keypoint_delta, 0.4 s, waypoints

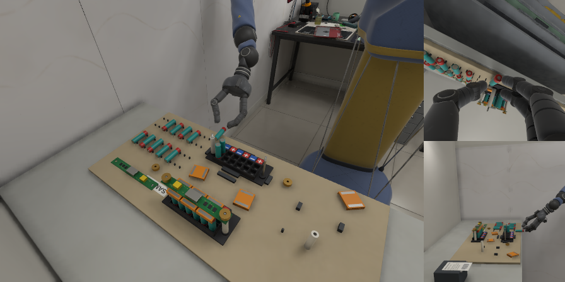R 23 479 634, -39 60 -70, 92 27 -28, 27, tips 0 -26 177, 15 24 178, -15 24 178. Base. Camera 529, -3 67 74, 100 5 0

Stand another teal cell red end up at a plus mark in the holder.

R511546521489443475478419461t500500499i500500500m500500500 B500500500
